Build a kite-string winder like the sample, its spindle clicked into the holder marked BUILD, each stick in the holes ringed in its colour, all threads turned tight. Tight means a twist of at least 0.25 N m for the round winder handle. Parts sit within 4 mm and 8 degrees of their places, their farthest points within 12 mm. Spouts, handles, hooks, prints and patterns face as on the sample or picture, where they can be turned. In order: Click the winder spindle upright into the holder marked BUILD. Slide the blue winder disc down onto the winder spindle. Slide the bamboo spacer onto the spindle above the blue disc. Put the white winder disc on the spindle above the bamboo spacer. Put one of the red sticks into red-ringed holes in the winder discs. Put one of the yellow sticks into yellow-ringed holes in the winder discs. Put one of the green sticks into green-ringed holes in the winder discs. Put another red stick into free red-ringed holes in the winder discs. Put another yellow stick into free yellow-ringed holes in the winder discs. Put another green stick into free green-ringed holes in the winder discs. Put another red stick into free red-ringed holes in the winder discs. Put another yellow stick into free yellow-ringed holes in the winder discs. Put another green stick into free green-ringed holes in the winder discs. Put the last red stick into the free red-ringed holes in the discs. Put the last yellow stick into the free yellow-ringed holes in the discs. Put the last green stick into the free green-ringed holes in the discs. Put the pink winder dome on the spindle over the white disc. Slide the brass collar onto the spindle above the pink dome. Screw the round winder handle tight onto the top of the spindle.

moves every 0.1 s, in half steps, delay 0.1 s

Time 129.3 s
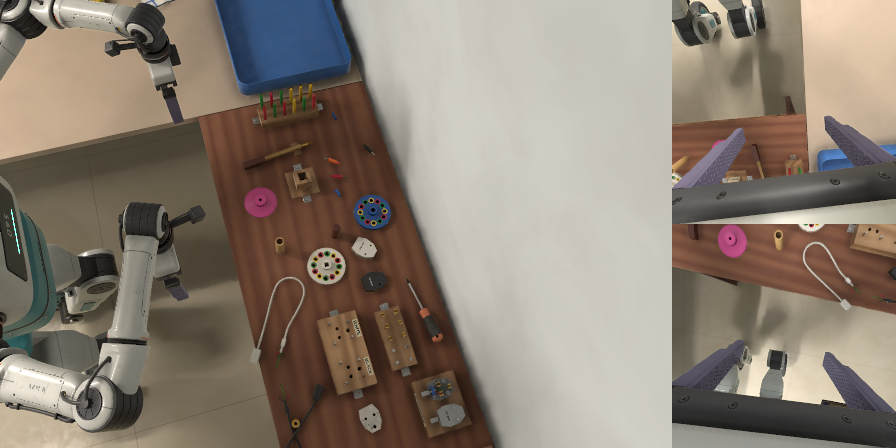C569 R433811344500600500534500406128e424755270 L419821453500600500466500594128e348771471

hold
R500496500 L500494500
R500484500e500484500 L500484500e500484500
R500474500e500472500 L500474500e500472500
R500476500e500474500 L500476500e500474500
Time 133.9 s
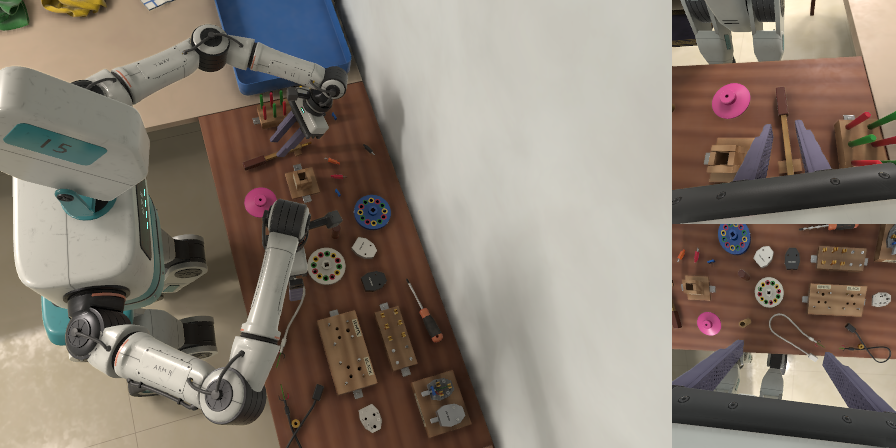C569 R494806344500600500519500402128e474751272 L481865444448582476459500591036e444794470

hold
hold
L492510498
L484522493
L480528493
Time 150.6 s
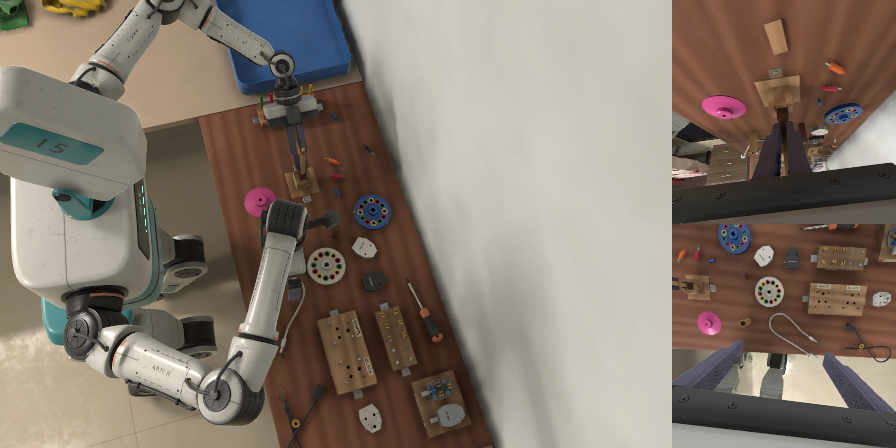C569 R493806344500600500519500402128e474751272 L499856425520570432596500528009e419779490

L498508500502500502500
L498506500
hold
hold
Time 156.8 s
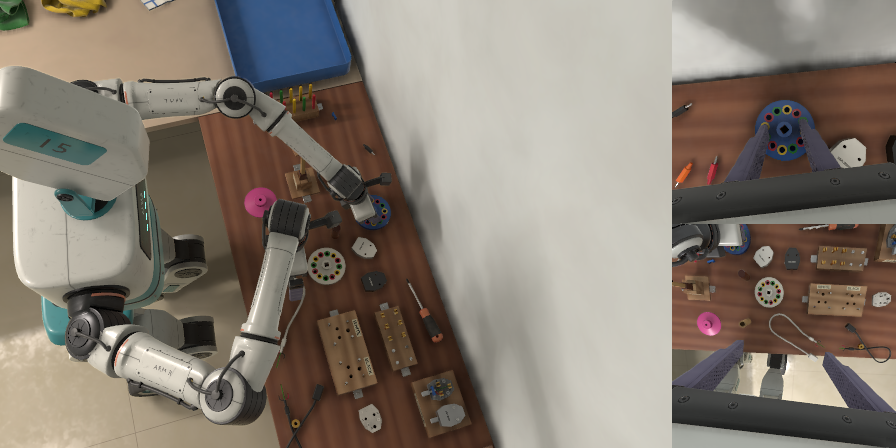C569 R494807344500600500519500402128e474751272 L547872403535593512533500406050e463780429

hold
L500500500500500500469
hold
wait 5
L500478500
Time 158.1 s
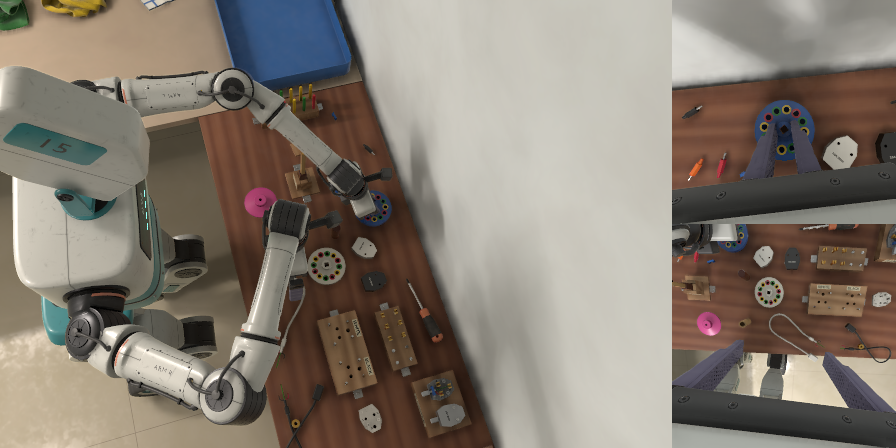C569 R494807344500600500519500402128e474751272 L546861404536592511531500405023e461770435

L457402520500520502500
L451400521500522500500
L449400523500524502500
L447402523500524502500
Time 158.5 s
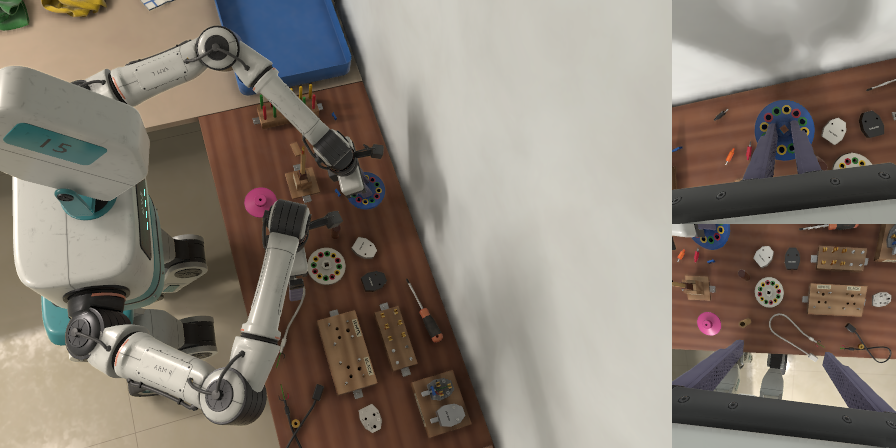C569 R494807344500600500519500402128e474751272 L536839408538592506517500401023e452754450

L445406525500524502500e445446559
L438412529500526502500
L428424534500526502500
L414448539500526502500
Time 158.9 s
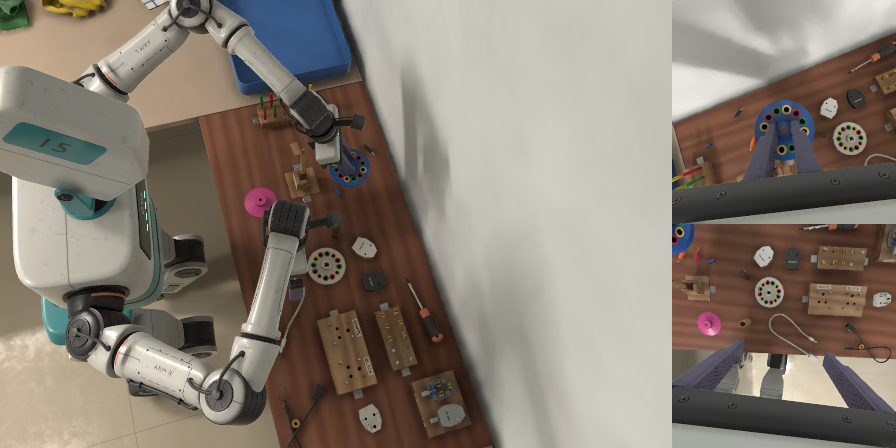C569 R494807344500600500519500402128e474750272 L524819414538593499498500400023e439744464

L405472543500526502500
L410494541500522502500
L422508536500518502500
L449524523502512502500
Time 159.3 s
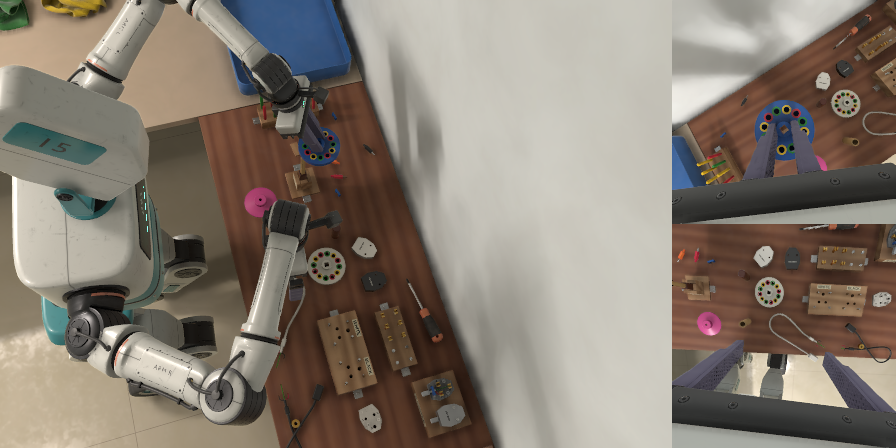C569 R494807344500600500519500402128e474751272 L506813421538592493483500402023e426745477

L475534513502506502500
L492526504e496504504
hold
hold
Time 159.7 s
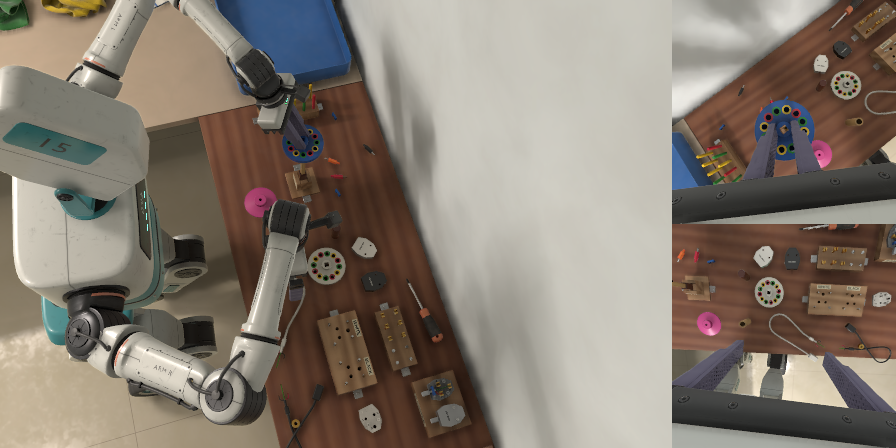C569 R494807344500600500519500402128e474751272 L499819425536593491477500403023e420748482

hold
L502512498
L504524496
L504536496502502506500
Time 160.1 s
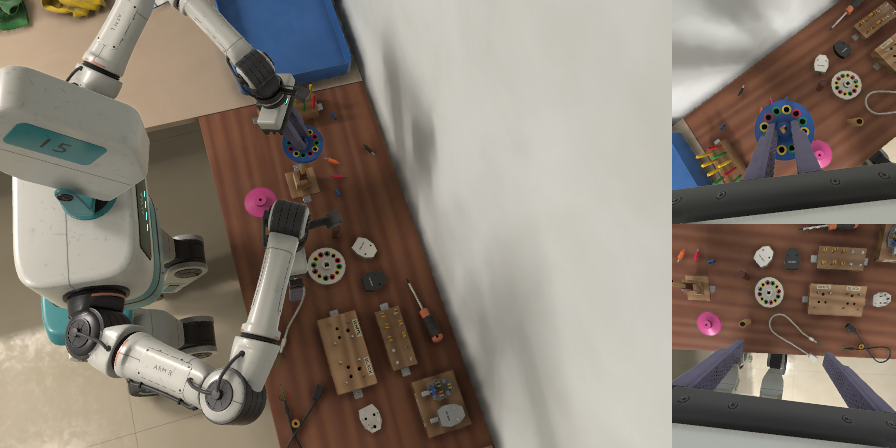C569 R494806344500600500519500402128e474751272 L499820425536593491477500403023e420748482

L504540496505502510500
L504538498
L502528500502498502500
L496516506
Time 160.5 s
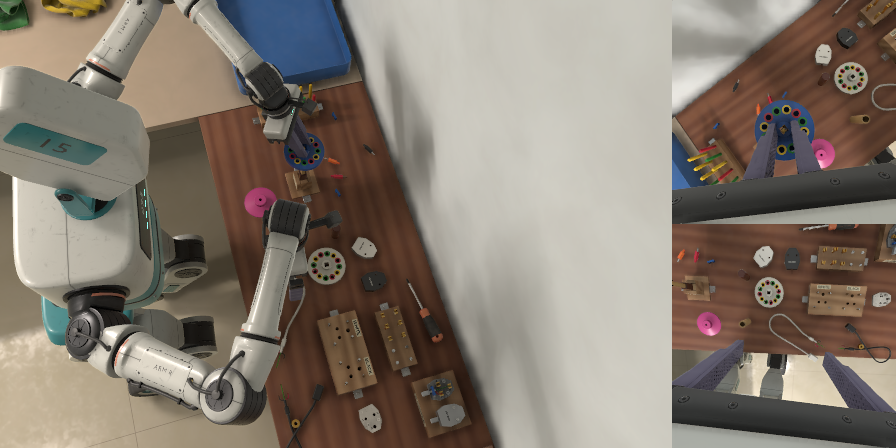C569 R494807344500600500519500402128e474751272 L500829424531595494476501403023e426750479

L491506510
L490506503
L492510496
L498520496498500496500
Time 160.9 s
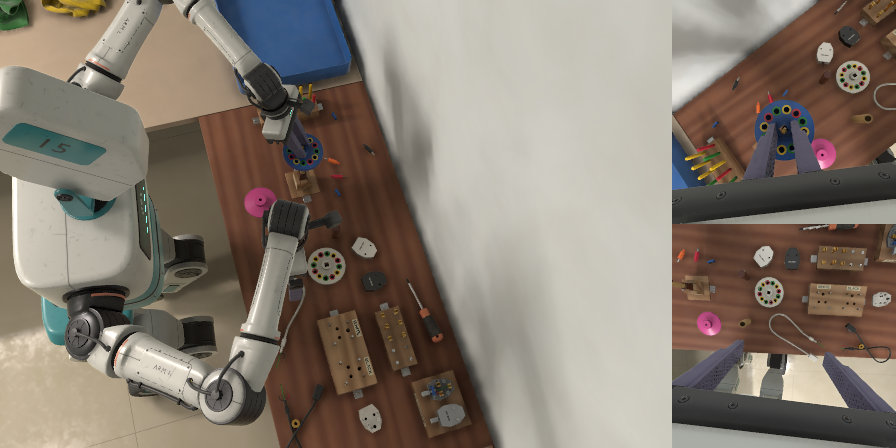C569 R494806344500600500519500402128e474751272 L499829424532594493477501403023e425751480

L502530500494502492500
L502526502
L500506502498500498500
L500498500
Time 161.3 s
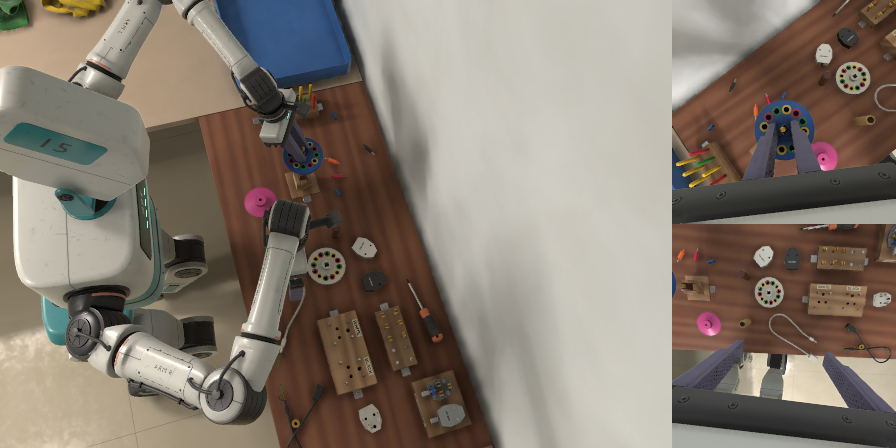C569 R494807344500600500519500402128e474751272 L499833424536593491476499403023e424753482

hold
hold
hold
L502498502
hold
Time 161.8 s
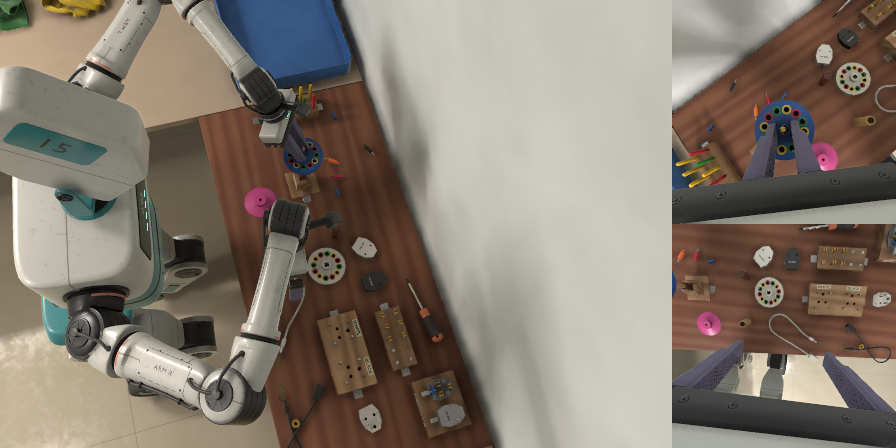C569 R494806344500600500519500402128e474751272 L499833424536593491476500403023e424753482

hold
L502516502e502496498
L502536502
L500560502
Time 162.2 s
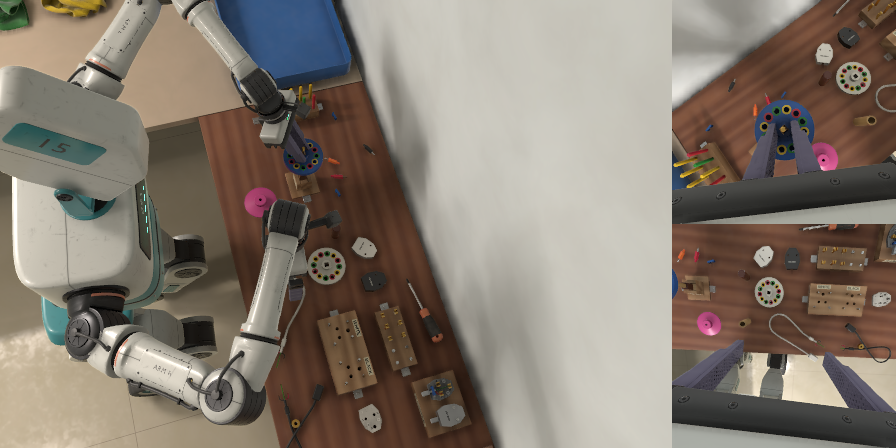C569 R494806344500600500519500402128e474750272 L500835424536593491476499403023e424753482

L500576502
L500574502e520540501
L502562502e516544505
L502546502
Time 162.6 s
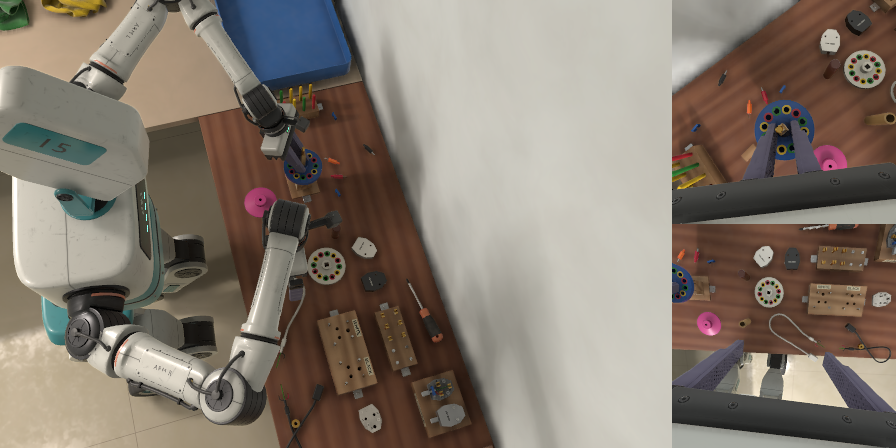C569 R494806344500600500519500402128e474750272 L499851424536593491476500403023e428761482

L502532502
L500518502
hold
hold
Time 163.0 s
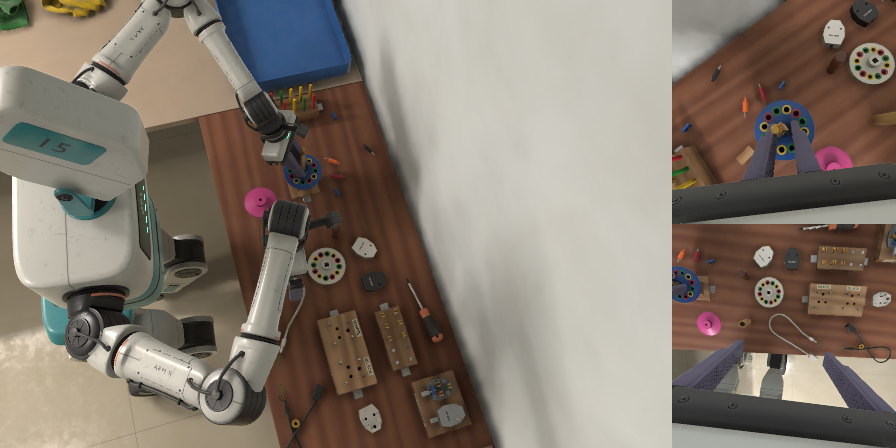C569 R494806344500600500519500402128e474750272 L499855424536593491476500403023e429764482

R501496484 L502502502500500500519
R502490466 L500496502
R505484450 L494480504
R505480442 L486460505
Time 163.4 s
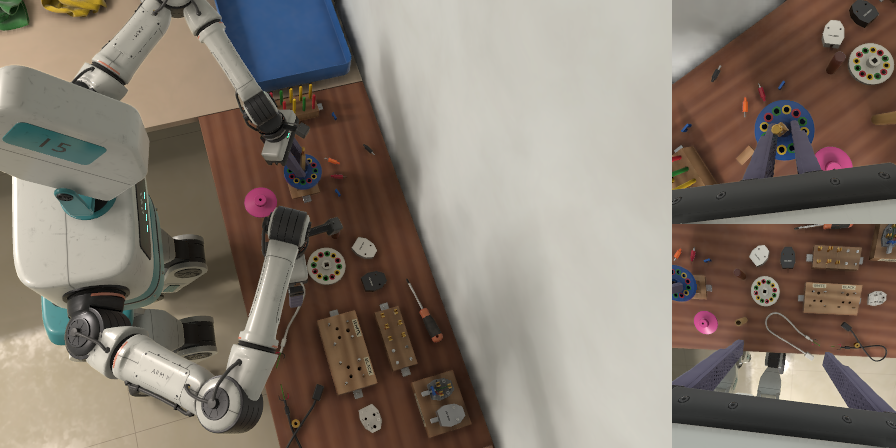C569 R494805339500600500519500402128e472751269 L499855424536593490476499403023e429764482

R503482448 L473434509
R502488462 L470412506500502500507
R501494480 L478402505502506502500e459462510
L486396499502510502500e468460502
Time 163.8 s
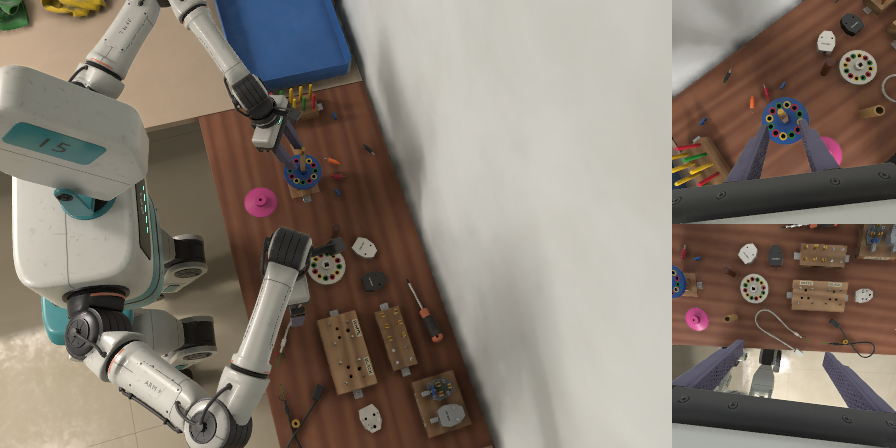C569 R495802329500600500519500402128e468752261 L494839426537593490475500403048e422760486

L493394490500512500500e476464497
L493398480500514500500
L487414453500516502500
L480434427500518502500
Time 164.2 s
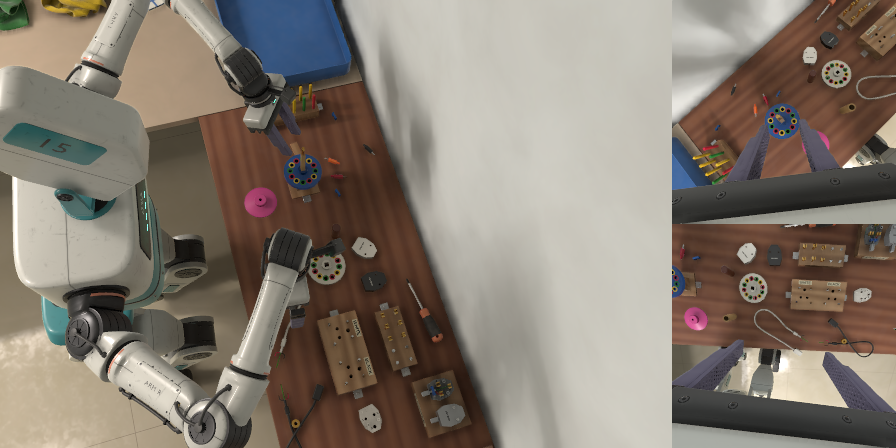C569 R495802329500600500519500402128e468753261 L492815420535593487464500407048e417750484

L475462408500518500500
L472484398500516500500e537460456
L472500394500514500500
L472512396498514500500
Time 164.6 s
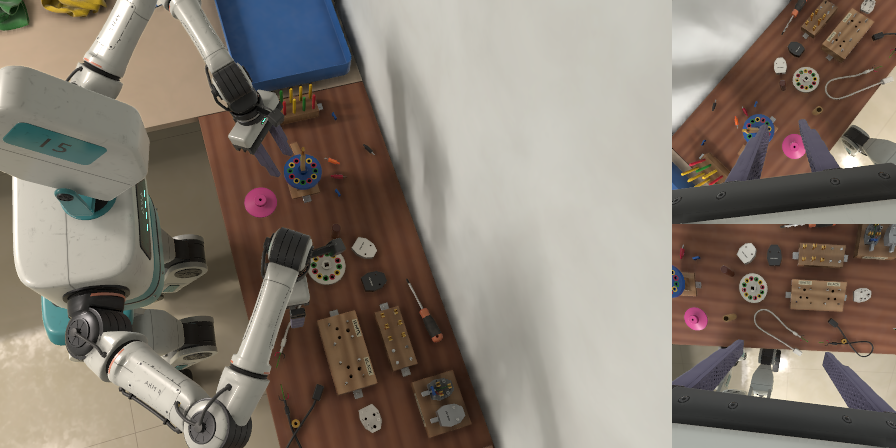C569 R495802329500600500519500402128e468752261 L486810399533593483453501412048e425741475

L473538408498516500500
L478560423498518500500
L485584449498518500500
L493600474498516500500e539532484
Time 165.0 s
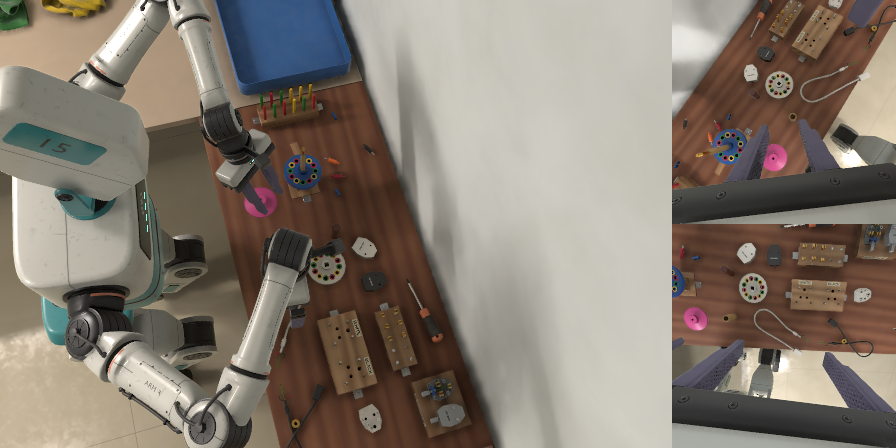C569 R495802329500600500519500402128e468753261 L481822383531593479443500418048e436742466

L497606488498514500500
L500602492500512500500
L506592492500508500500
L511578491
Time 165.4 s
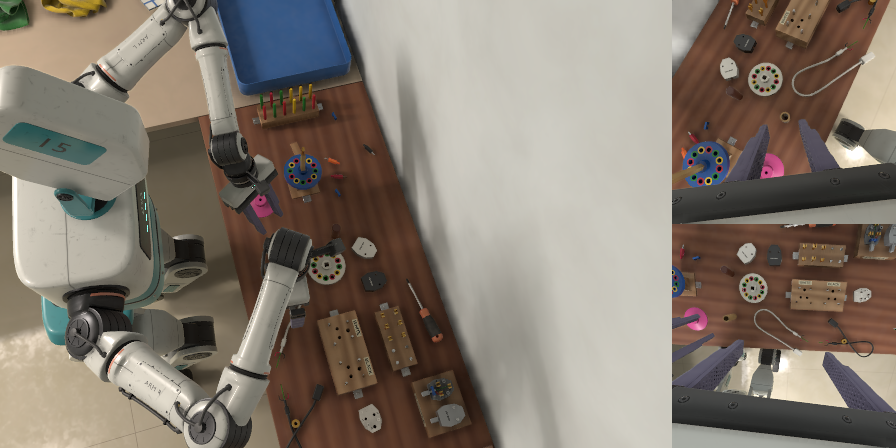C569 R495802329500600500519500402128e468752261 L481844380528593476436500423048e444752463

L511560491500502498500e525530483
L510544493e519520485
L506524496
hold
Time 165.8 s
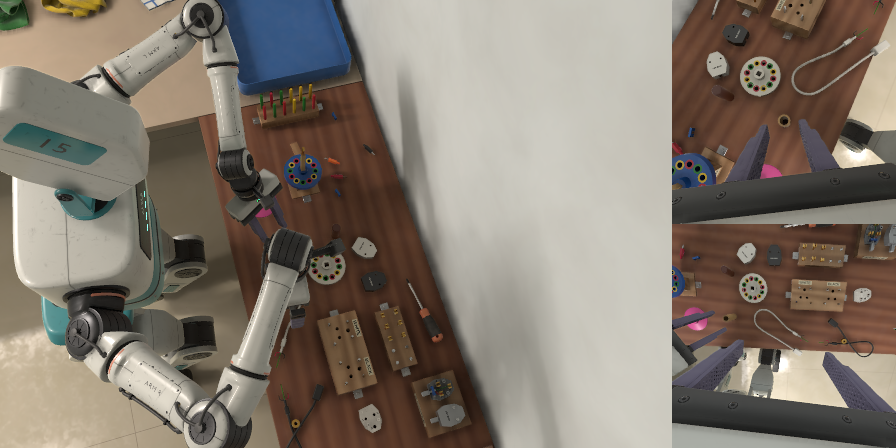C569 R495802329500600500519500402128e468752261 L483854378529593476435500424048e448757460

hold
L500498500
L502500498
L504512496
L508524492
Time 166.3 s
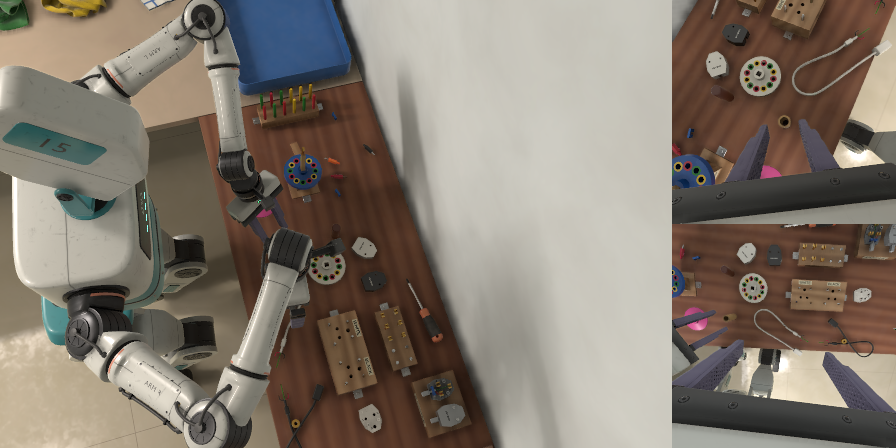C569 R495802329500600500519500402128e468752261 L484855378529593476435500424048e449758459

L509532488
L511532489
L508528492
L508522494
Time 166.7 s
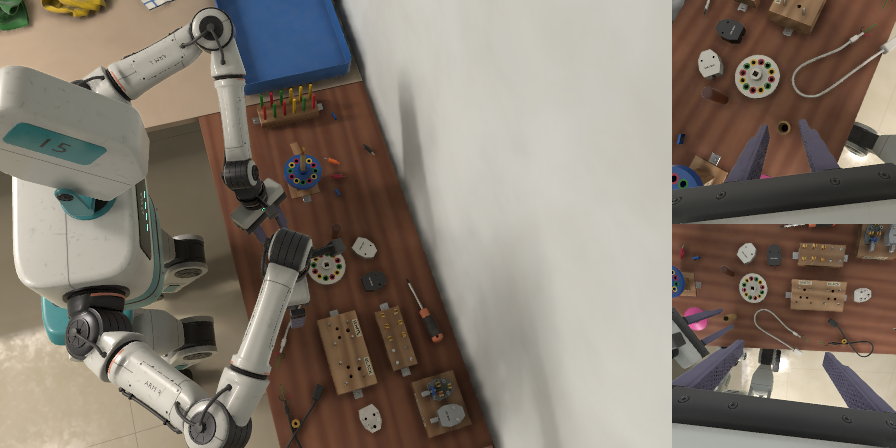C569 R495802329500600500519500402128e468752261 L486862376529593476435500424048e452763456

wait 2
L500500500
L500500500500500500460
L500500500500500500460
L500500500500500500460
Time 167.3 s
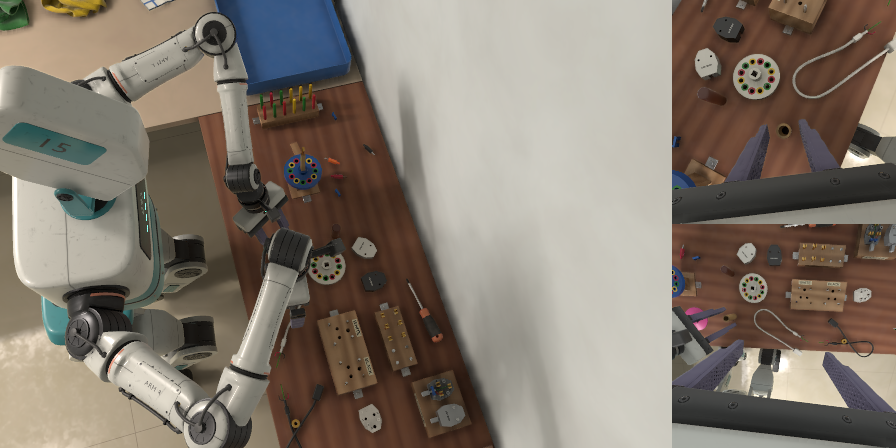C569 R495802329500600500519500402128e468752261 L486863376529593476435500424048e453764456

hold
L500500500500500500473
hold
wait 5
L500478500
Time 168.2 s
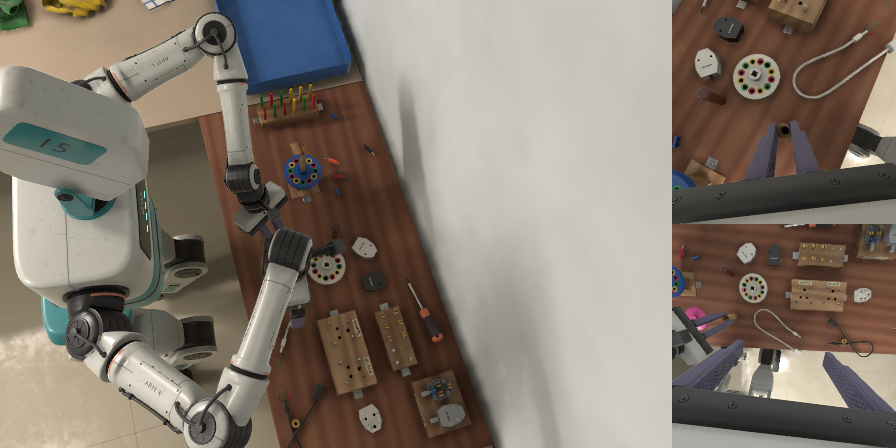C569 R495802329500600500519500402128e468752261 L486863376529593476435500424021e453764456

L500454502e488466505
L503432514500496502500e475452517
L508418529500492502500e464450528
L515414551500484500500e454454543
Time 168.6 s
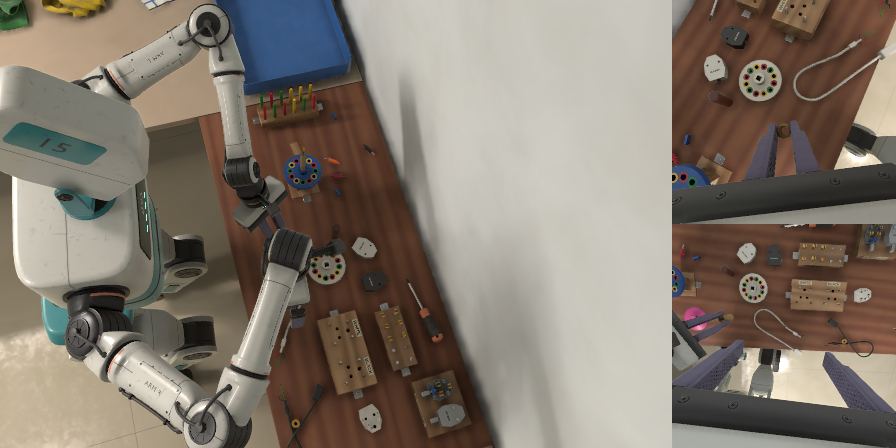C569 R495802329500600500519500402128e468753261 L487852378529593476437500423021e447755460

L520418571500478500500e445462551
L522422581500476500500e441470551
L523424583500474500500e441474547
L524424581500474500500
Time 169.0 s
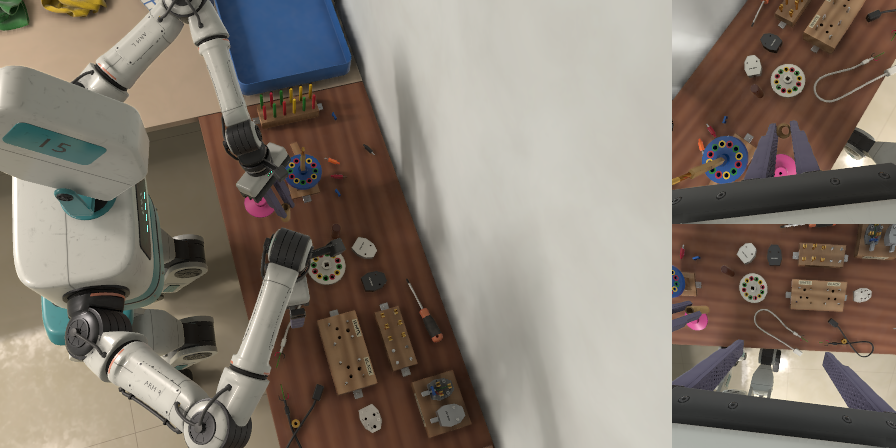C569 R495802329500600500519500402128e468753261 L491836391532593480448500415021e438749468

L524424581502474500500
L524424581502474502500
L524424581502476500500
L522428577502476500500
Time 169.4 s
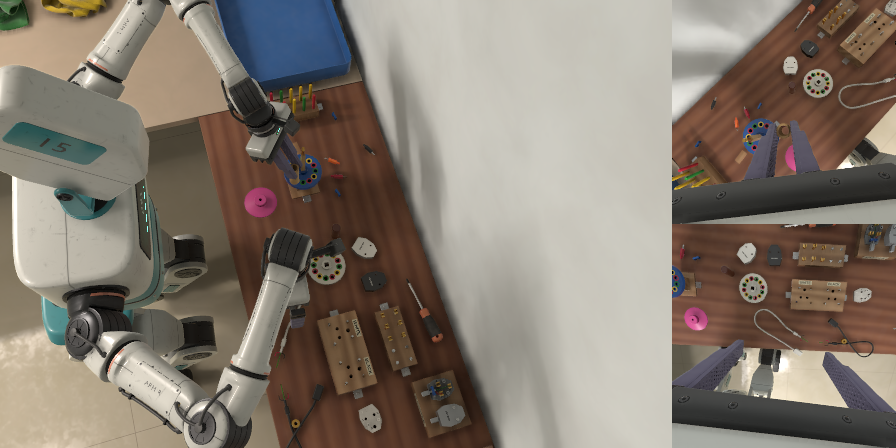C569 R495802329500600500519500402128e468752261 L496817411535593487468499405021e424745478

L520440571500478500500
L515476549500484500500
L509510527e494502504
L503518512502496500500
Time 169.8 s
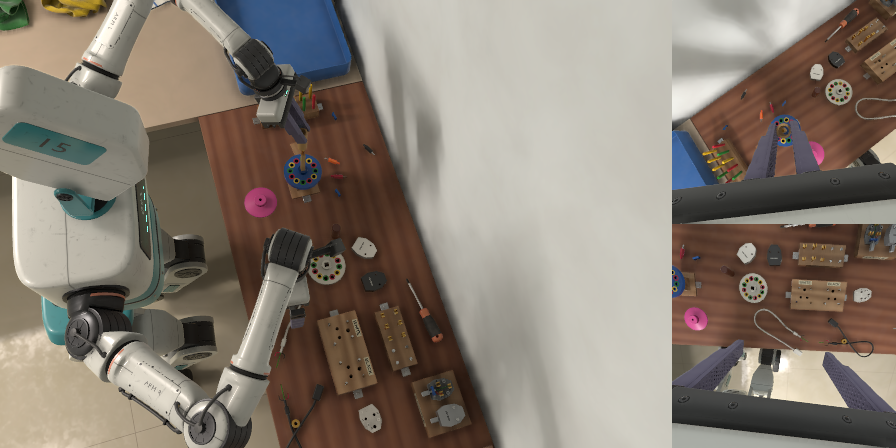C569 R495802329500600500519500402128e468752261 L500808423537593492480499402021e420745480

hold
hold
hold
hold
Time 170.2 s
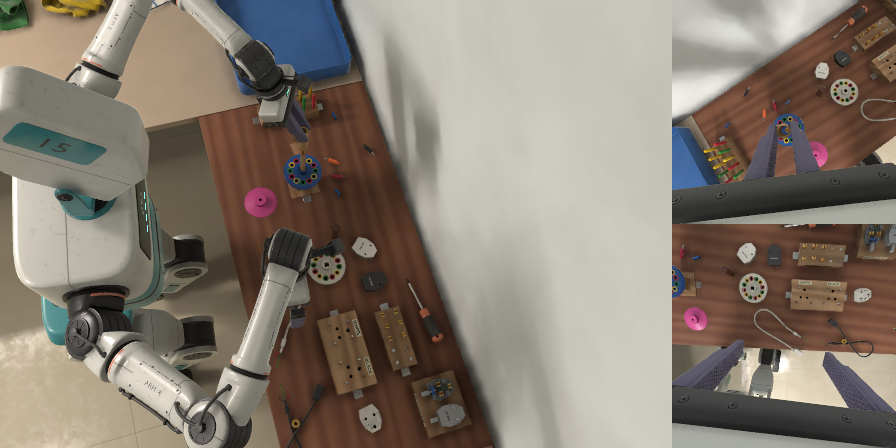C569 R495802329500600500519500402128e468753261 L500810425537593493482500402021e420745480

hold
L500500498
L500502498
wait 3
L498512500
